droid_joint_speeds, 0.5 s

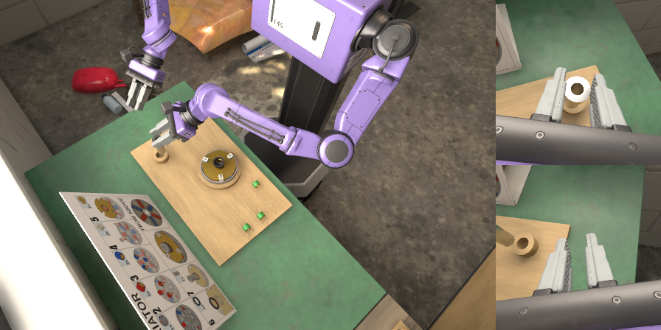R joints 62 76 100 126 18 54 46, 544 -250 909, 75 15 -64, 20 -98 0, 21. L joints 53 13 112 94 2 71 21, 579 -110 915, 65 -44 -61, -56 -83 0, 31. Torso joints 735. Base. Camera 791 377 1714, -36 -27 -89, -67 74 5

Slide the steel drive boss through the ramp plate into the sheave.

[0.00, 0.00, 0.00, 0.00, 0.00, 0.00, 0.00, 0.78, -0.06, 0.48, -0.05, 0.74, -0.45, 0.63, 0.32, 0.74, 0.000, 0.000, 0.000, 0.000]
